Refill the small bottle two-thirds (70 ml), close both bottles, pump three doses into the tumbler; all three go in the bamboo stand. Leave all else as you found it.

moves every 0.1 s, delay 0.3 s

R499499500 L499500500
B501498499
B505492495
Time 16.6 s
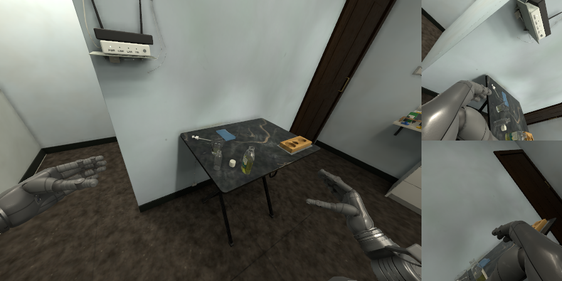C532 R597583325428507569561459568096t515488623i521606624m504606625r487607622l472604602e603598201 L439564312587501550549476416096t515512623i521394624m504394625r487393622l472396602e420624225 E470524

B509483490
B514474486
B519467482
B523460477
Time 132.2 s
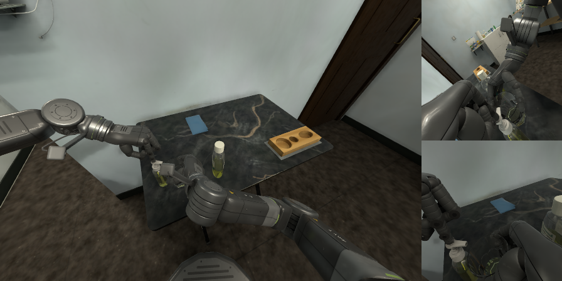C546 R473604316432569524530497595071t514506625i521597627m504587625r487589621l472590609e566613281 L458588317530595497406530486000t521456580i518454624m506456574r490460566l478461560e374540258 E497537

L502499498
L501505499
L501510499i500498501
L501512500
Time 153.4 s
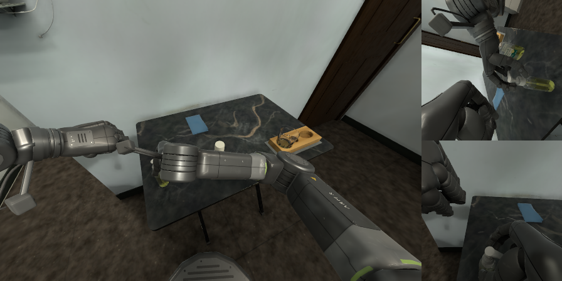C546 R459597317450587498496500600040t516518624i524574626m506574625r490540566l479539559e558584302 L437578319494582557405513471000t521456580i517452625m506456574r490460566l478461560e366547229 E497537

Rt500504500i500494500m500495500
Rt500504500i500494500m500495500
Rt500504500i500494500m500495500
Rt500505500i500494500m500495500
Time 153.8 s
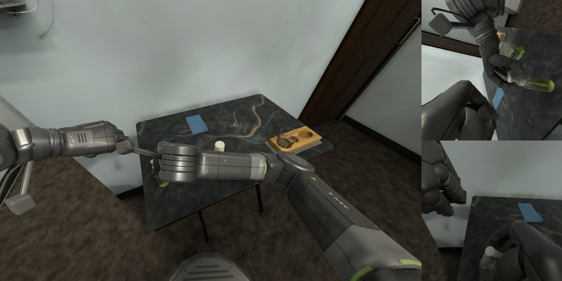C546 R459597317450587498496500600029t515523624i524566626m506568625r490540566l479539559e558584302 L437578319494582557405513471000t521456580i517452625m506456574r490460566l478461560e366547229 E497537

Rt500501500i500493500m500495500
Rt500502499i500498499m500499499
Rt501508498i499497498m500498498r500500499l500500499
Rt501514497i498496498m500497498r500500497l500500497
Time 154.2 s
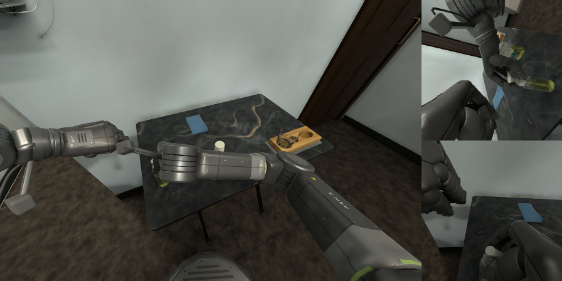C546 R459597317450587498496500600020t515526625i524560626m506562626r490540566l479539559e558584302 L437578319494582557405513471000t521456580i517452625m506456574r490460566l478461560e366547229 E497537

Rt501516496i498494498m500495498l501500497
Rt501514497i499493498r500500497
Ri499492498m500493498r500500497l501501498
R501491499l501501498e499493503
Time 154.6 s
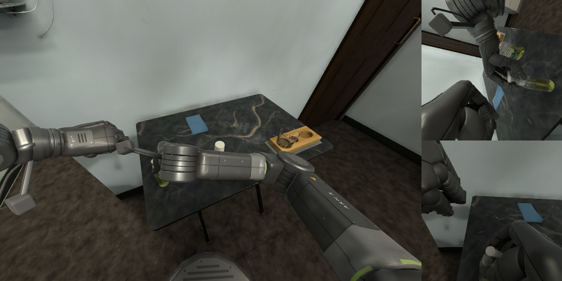C546 R459597317450587498496500600018t515527624i524559626m506561625r490540565l478539558e558584302 L437578319494582557405513471000t521456580i517452625m506456574r490460566l478461560e366547229 E497537

R502478499r500500497l500500498e496486506
R503462500r500500497l500500498e494478508
R506452501e494471510
R509444502r500501497l500501498e501453513
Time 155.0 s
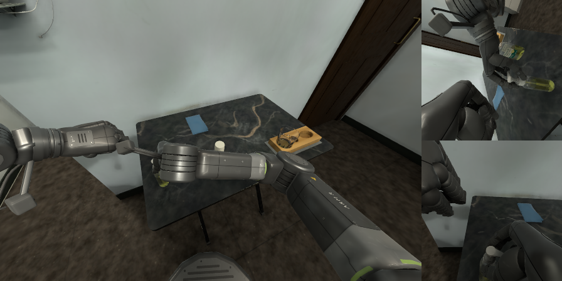C546 R459597317450587498496500600017t515528624i524559626m507561625r490540561l479540555e558583302 L437578319494582557405513471000t521456580i517452625m506456574r490460566l478461560e366547229 E497537

R512442503500500499500e508440513
R517443506e516436509
R526449508t502514496r500501499l500501499e524447504
R536457511e532466500
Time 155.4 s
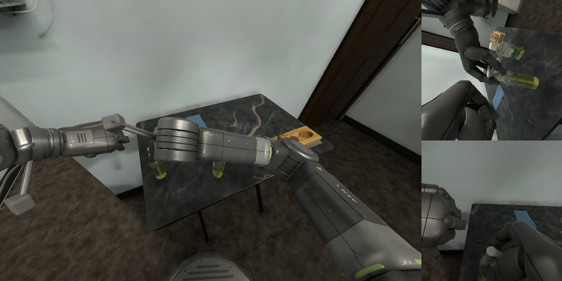C546 R461580317450587498496500600017t515528625i524558626m507561626r490540559l479540553e557572306 L437578319494582557405513471000t521456580i517452625m506456574r490460566l478461560e366547229 E497537

R545465515e538483497
R550474517500500499500r500501499e541493494
R553480518e544498491
R555484519e545501488
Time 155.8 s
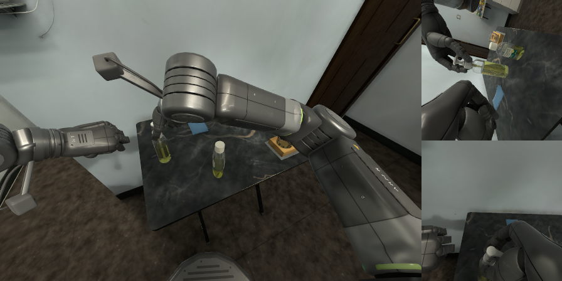C546 R470560320451587498496500600017t515528624i524558626m507561626r490542557l478541552e566551308 L437578319494582557405513471000t521456580i517452625m506456574r490460566l478461560e366547229 E497537

R555488519e545505486
R555491519e543506484
R556493519e542507481
R556494519e540507479
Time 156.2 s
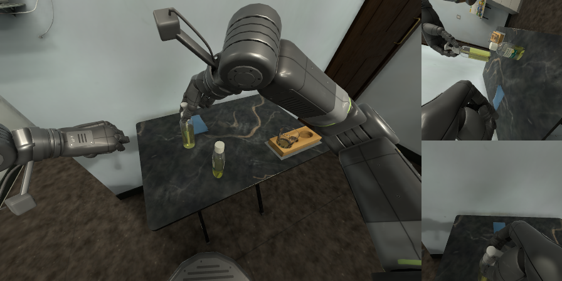C546 R490552328452587498496500600017t515528624i524558626m507561626r490542556l478542551e583550305 L437578319494582557405513471000t521456580i517452625m506456574r490460566l478461560e366547229 E497537

R556495519
R556496520500500499500
R557498520e528511480
R556499519
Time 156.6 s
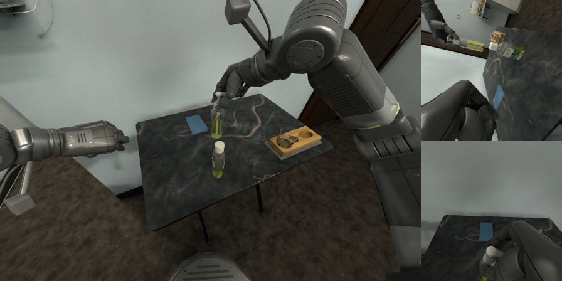C546 R511549335452587498496500600017t515528624i524558626m507561626r490542556l478542551e600552297 L437578319494582557405513471000t521456580i517452625m506456574r490460566l478461560e365547229 E497537

R556500519
R556498519
R556500519
R556501519
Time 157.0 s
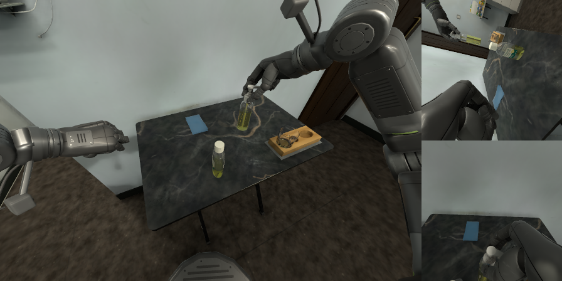C546 R533548343452588498496500600017t515528624i524558626m507561626r490542556l478542551e611556289 L437578319494582557405513471000t521456580i517452625m506456574r490460566l478461560e365547228 E497537

R555502519
R555502519
R555504519
R554506519500500499500
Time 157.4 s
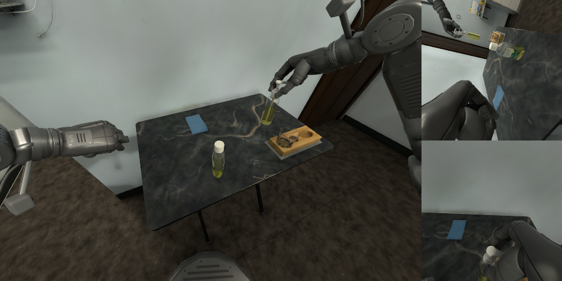C546 R555549351452588498496500600017t515528624i524558626m507561626r490542556l478542551e619557282 L437578319494582557405513471000t521456580i517452625m506456574r490460566l478461560e365547228 E497537

R555508519e504496495
R554510519e502496497
R553513518e500496500
R549520517t503513496
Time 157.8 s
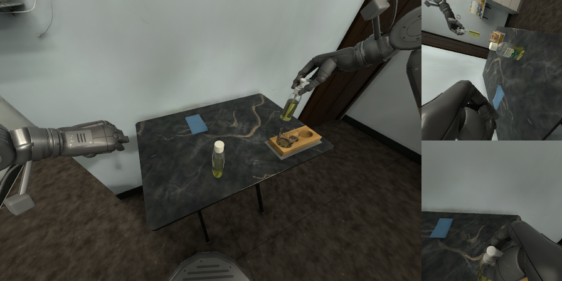C546 R577550359452588498496500600017t515528624i524558626m507561626r490542556l478542551e622558278 L437578319494582557405513471000t521456580i517452625m506456574r490460566l478461560e365547228 E497537

R544529515501500499500
R534539512
R524548508
R513549503500501498500
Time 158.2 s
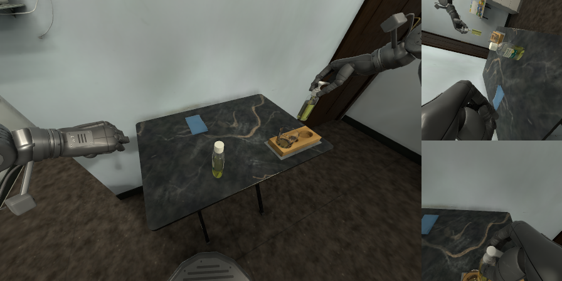C546 R598557366452588498496500600017t515528624i524558626m507561626r490542556l478542551e622557278 L437578319494582557405513471000t521456580i517452625m506456574r490460566l478461560e365547229 E497537

R504545499
R495534497
R490525495
R490514495
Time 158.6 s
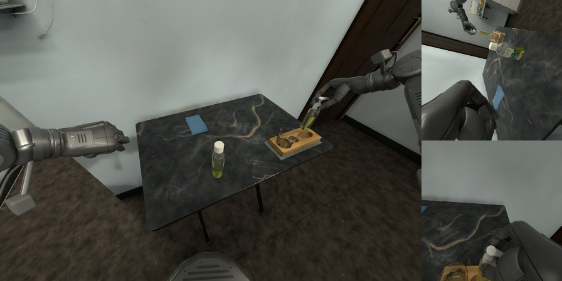C546 R608575370453588498496500600017t516528624i524559626m507561626r490542556l478542551e622563276 L437578319494582557405513471000t521456580i517452625m506456574r490460566l478461560e365547229 E497537

R494506496
hold
hold
hold
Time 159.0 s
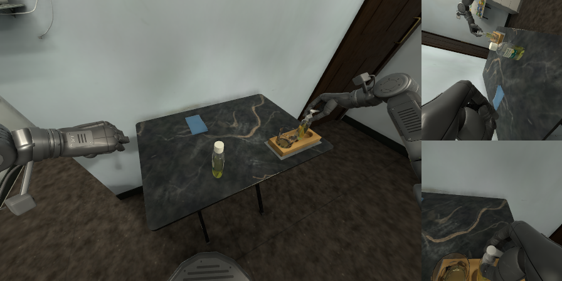C546 R606586369455589498496500600017t516528624i524559626m507561626r490542556l478542551e624569272 L437578319494582557405513471000t521456580i517452625m506456574r490460566l478461560e365547229 E497537

Rt501513497m499493497
R499498499
R498497499
hold
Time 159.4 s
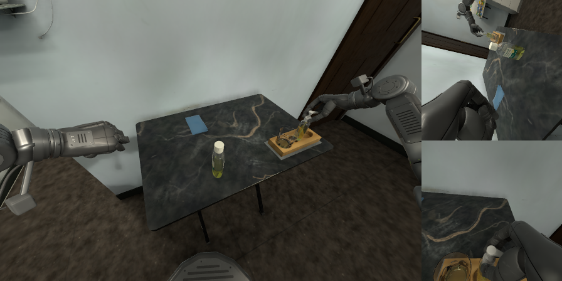C546 R606587369454589498497500600017t516528624i524559626m507561626r490542556l478542551e624569272 L437578319494582557405513471000t521456580i517452625m506456574r490460566l478461560e365547229 E497537

R499498499
hold
hold
hold
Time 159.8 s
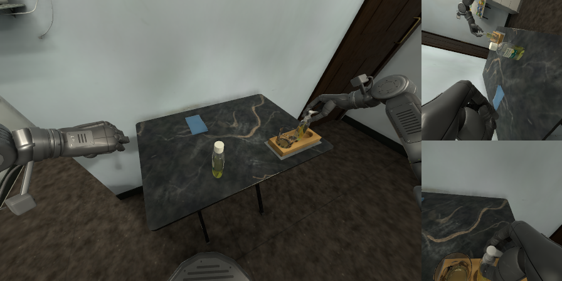C546 R605587369454589498497500600017t516528624i524558626m506561625r490542556l478542551e624569272 L437578319494582557405513471000t521456580i517452625m506456574r490460566l478461560e365547229 E497537

R499499499501498500500
R498499499501497501500
R498499498501497501500
R498500498502498501500t500513497m500494497
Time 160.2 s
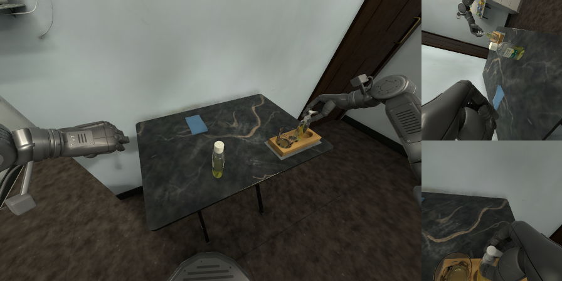C546 R605587369454589498496500600017t516528624i524558626m506561625r490542556l478542551e624569272 L437578319494582557405513471000t521456580i517452625m506456574r490460566l478461560e365547229 E497537

R498500498502498500500
R498500498502497501500
R497499499501497501500
R497500499501497501500
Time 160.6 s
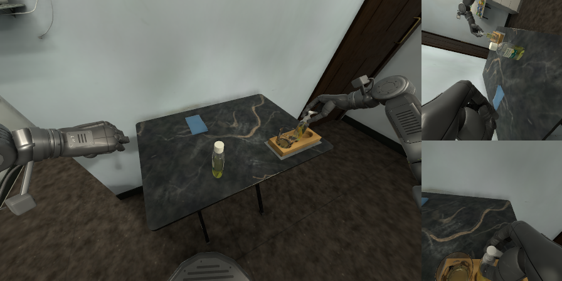C546 R605587369454589498493498600017t516528624i524558626m506561625r490542556l478542551e624569272 L437578319494582557405513471000t521456580i517452625m506456574r490460566l478461560e365547229 E497537

R497499499502497500500
R498500498502497500500
R499501498e502499498
R500503499
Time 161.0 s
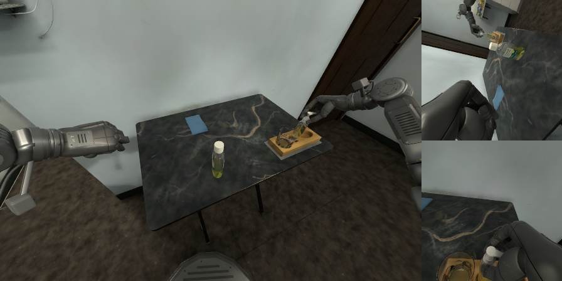C546 R604587368453588498489497599017t515528624i524558626m506561625r490542556l478542551e624570272 L437578319494582557405513471000t521456580i517452625m506456574r490460566l478461560e365547229 E497537

R500504499
R499505499
R500505499
R500505499
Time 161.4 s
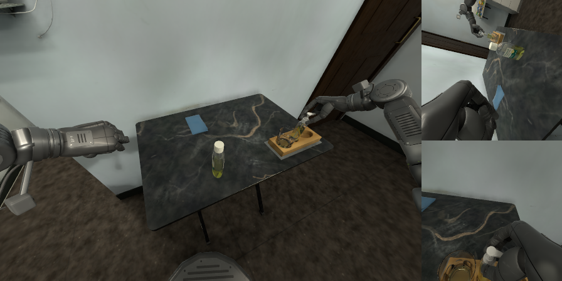C546 R603588368453588498486495599017t515528624i524558626m506561625r490542556l478542551e624570271 L437578319494582557405513471000t521456580i517452625m506456574r490460566l478461560e365547229 E497537

R500504499
R499504499
R500504499
R500505499
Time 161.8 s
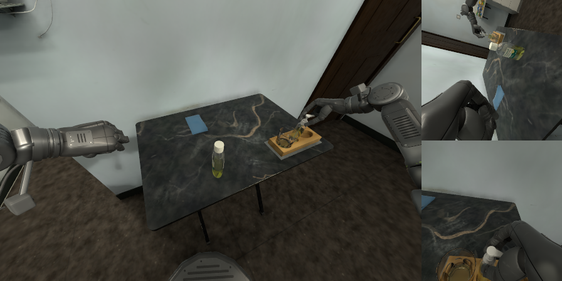C546 R603591368453588498487495599017t515528624i524558626m506561625r490542556l478542551e624571271 L437578319494582557405513471000t521456580i517452625m506456574r490460566l478461560e365547229 E497537

R500505499
R499505499
hold
R500498499500500500500
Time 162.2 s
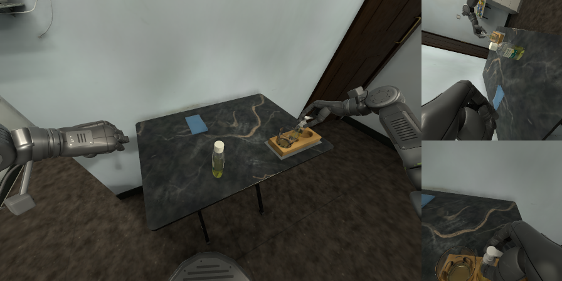C546 R603593368453588498487495599017t515528624i524558626m506561625r490542556l478542551e624572270 L437578319494582557405513471000t521456580i517452625m506456574r490460566l478461560e365547229 E497537

hold
hold
hold
hold
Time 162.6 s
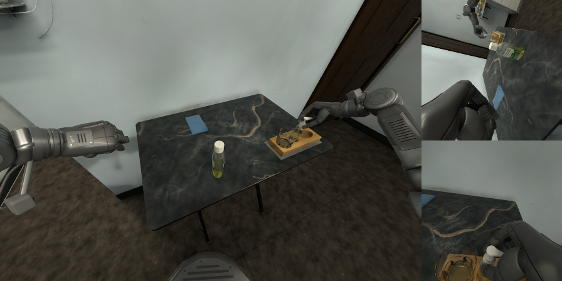C546 R603594368452588498487495599017t515528624i524558626m506561625r490542556l478542551e624572271 L437578319494582557405513471000t521456580i517452625m506456574r490460566l478461560e365547229 E497537

hold
Rt501512497m500495498
R499499499499501500500t500505499i499497499m500498499
Rt500499500i500501500m500501500
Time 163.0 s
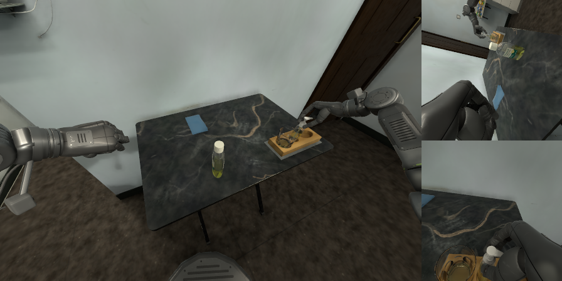C546 R603594368452588498487495599017t515528624i524558626m506561625r490542556l478542551e624572270 L437578319494582557405513471000t521456580i517452625m506456574r490460566l478461560e365547229 E497537

Rt500499500
Rt500498500i500502500m500502500
R500499499t500498500i500502500m500502500
Rt500496500i500504500m500504500
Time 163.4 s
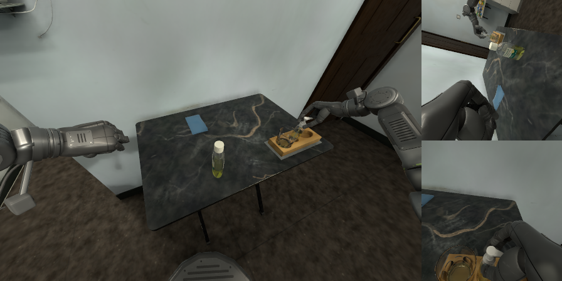C546 R603594368452588498487496599018t515527625i524559626m506562625r490542556l478542551e624572271 L437578319494582557405513471000t521456580i517452625m506456574r490460566l478461560e365547229 E497537

Rt500492500i500513499m500509500r500500503l500499501
Rt500488500i500517499m500514500r500499504l501497503
R501496499t500484500i500520499m500517500r500500505l501498505
R507486500501499500500t500484500i500517500m500517500r500499504l500499503
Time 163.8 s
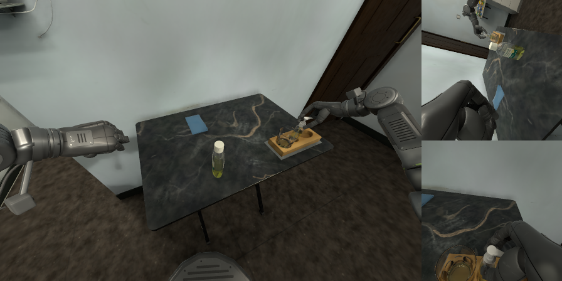C546 R603594368452588498487496599023t515524625i524562626m506564625r490542556l478542551e624572270 L437578319494582557405513471000t521456580i517452625m506456574r490460566l478461560e365547229 E497537

R513473500t500491500r500500504l500500502
R515461499501501501500t500497500r500500502l500500502
R510456496500504501500r500500502
R490461488499507502500r500500502
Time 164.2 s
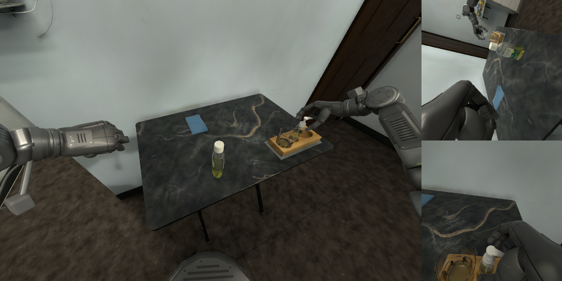C546 R604592368452588498487496599059t515508625i524583625m506582625r490542561l479539556e624572271 L437578319494582557405513471000t521456580i517452625m506456574r490460566l478461560e365547229 E497537

R467472480498509502500l500500502
R451484474498508503500r500499501
R446491473499506502500e513500478
R445495473499504502500r500499501l501500501e510498482
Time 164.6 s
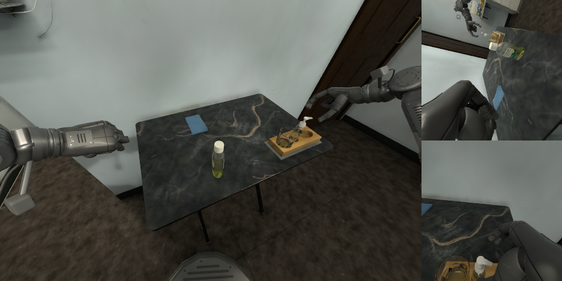C546 R607577367451587500492495600068t515505625i524588625m506588625r490541564l478539557e625566271 L437578319494582557405513471000t521456580i517452625m506456574r490460566l478461560e365547228 E497537

R444496473499503502500
R444497473
R445497473500502501500
R445498473500503501500
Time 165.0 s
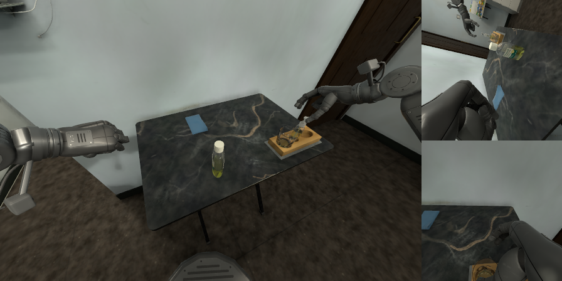C546 R587573357449586503501497600068t515505625i524588625m506588625r490541565l478539559e630566263 L437578319494582557405513471000t521456580i517452625m506456574r490460566l478461560e365547229 E497537

R445497473499503502500
R444497473499502502500
R445497473499503501500
R445498473500503501500
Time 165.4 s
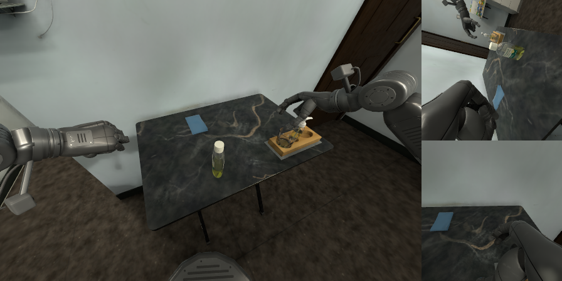C546 R565572347448585505505497600068t515505625i524588625m506588625r490540566l479539560e631567262 L437578319494582557405513471000t521456580i517452625m506456574r490460566l478461560e365547229 E497537

R445498473500504502500
R446498474499506503500
R449498475499509503500e466503538
R460505483499508503500
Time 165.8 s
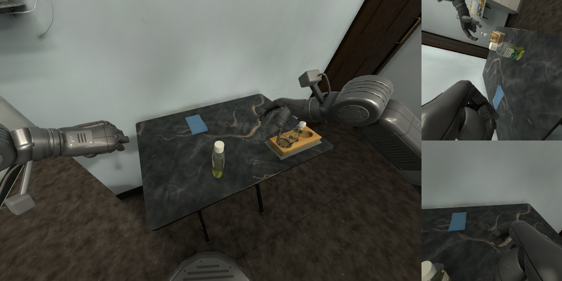C546 R543572337447585507509498600068t515505625i524588625m506588625r490540566l479539560e625569271 L437578319494582557405513471000t521456580i517452625m506456574r490460566l478461560e365547229 E497537

R473511492499506503500
R487511498
hold
R501500499500501500500
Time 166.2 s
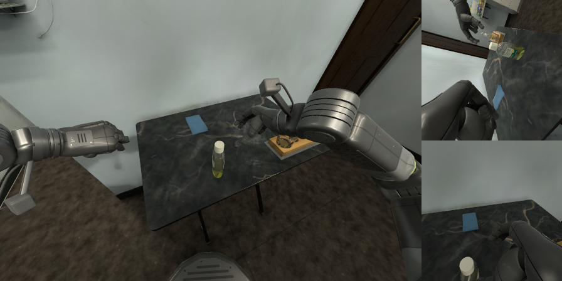C546 R523572328445583511519499598068t515505625i524588625m506588625r490540566l479539560e613571284 L437578319494582557405513471000t521456580i517452625m506456574r490460566l478461560e365547229 E497537

hold
R501499499
hold
hold
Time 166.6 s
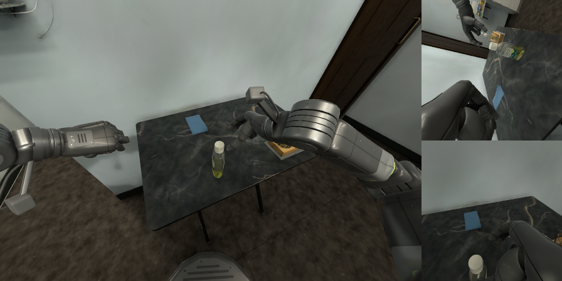C546 R520575328444582512522500598068t515505625i524588625m506588625r490540566l479539560e610574286 L437578319494582557405513471000t521456580i517452625m506456574r490460566l478461560e365547229 E497537

hold
R502500499
hold
hold
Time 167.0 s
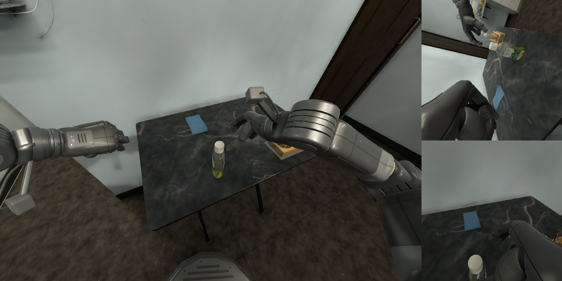C546 R520575328444582513522500598068t515505625i524588625m506588625r490540566l479539560e610574286 L437578319494582557405513471000t521456580i517452625m506456574r490460566l478461560e365547229 E497537

hold
R495507501t500501500i500498500m500497500
R489516503t500504500i500495500m500495500
R485521503500499500500m500495500
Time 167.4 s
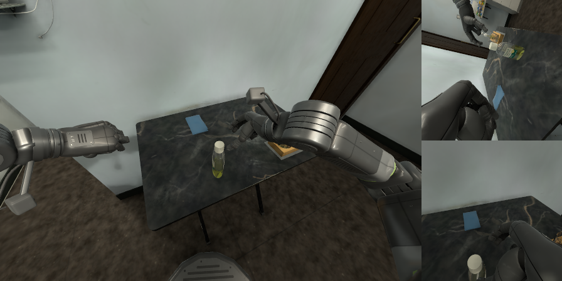C546 R520575328444582513522500598068t515505625i524588625m506588625r490540566l479539560e611574286 L437578319494582557405513471000t521456580i517452625m506456574r490460566l478461560e365547229 E497537

R485521503i500495500m500495500
R487519503t500503500i500495500m500495500
R489516502t500503500i500495500m500495500
R493509500t500504500i500495500m500495500
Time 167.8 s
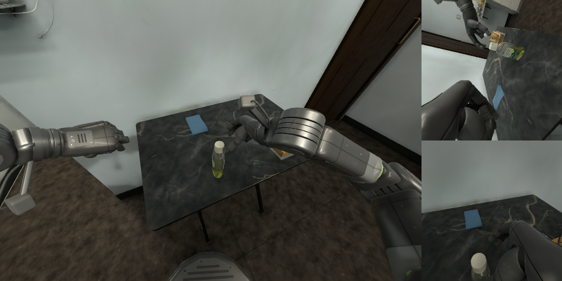C546 R517580329444582512522500598061t515508625i524584625m506584625r490540566l479539560e608577287 L437578319494582557405513471000t521456580i517452625m506456574r490460566l478461560e365547229 E497537

Rt500504500i500495500m500495500
Rt500504500i500495500m500495500
Rt500504500i500495500m500495500
Rt500504500i500494500m500495500
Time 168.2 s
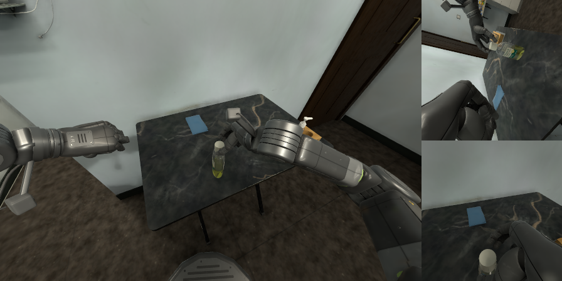C546 R512587330444582512521500598052t515511625i524578626m506578625r490540566l479539560e605581288 L437578319494582557405513471000t521456580i517452625m506456574r490460566l478461560e365547229 E497537

Rt500505500i500494500m500495500
Rt500505500i500494500m500495500
Rt500505500i500494500m500495500
Rt500506500i500494500m500495500
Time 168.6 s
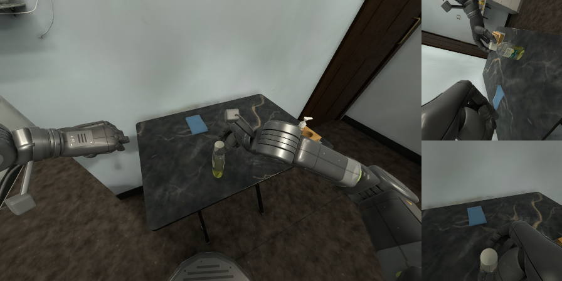C546 R512587330444582512521500598041t515516625i524572626m506572625r490540566l479539560e604581288 L437578319494582557405513471000t521456580i517452625m506456574r490460566l478461560e365547229 E497537

Rt500506500i500494500m500495500
Rt500501500i499499500m500498500
Rt500508498i499496498m500497498r500500499l500500499
Rt501516496i498493497m500494497r500500497l500500497
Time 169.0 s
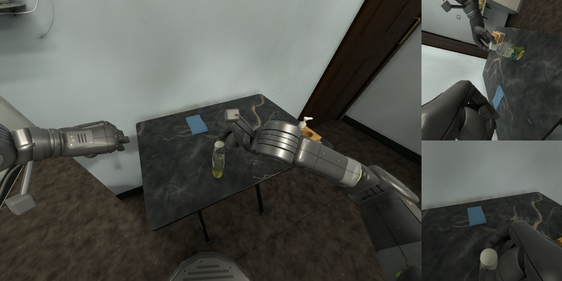C546 R512587330444582512521500598029t515521625i524565626m506566625r490540566l479539560e604581288 L437578319494582557405513471000t521456580i517452625m506456574r490460566l478461560e365547229 E497537

Rt502522494i499490497m500491496
Rr500500497
Ri499489497m499490496r500500497l501501498
Ri498489497l501501498
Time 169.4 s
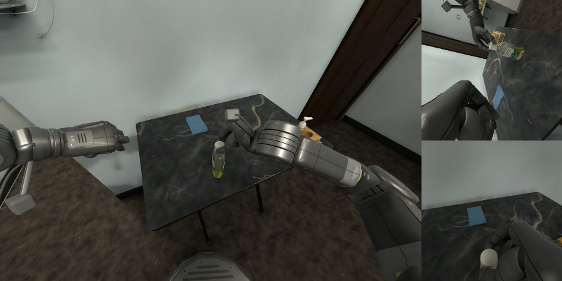C546 R512587330444582512521500598026t515523624i524564625m506565625r490540565l479539559e604581288 L437578319494582557405513471000t521456580i517452625m506456574r490460566l478461560e365547229 E497537

R501492500r500500497l501501498
R502479501500501500500r499500497l500500498e497487508
R503464506500505500500e492478515
R506453513500510500500r500501497l500500498e486472520
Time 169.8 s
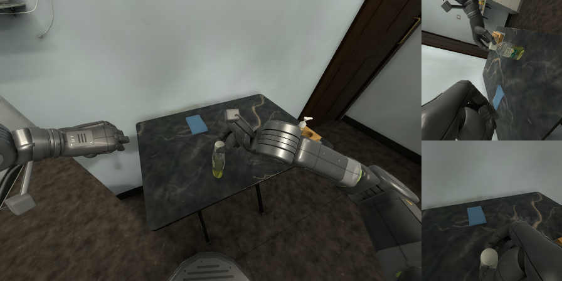C546 R512587330444582512521500598025t515524624i524563625m506565625r491540561l479540555e604581288 L437578319494582557405513471000t521456580i517452625m506456574r490460566l478461560e365547229 E497537

R508450519500514500500e482470522
R511449523500517500500e480467521
R517453525500518500500r499501499l500501499e489462515
R527459527501517500500e502461505
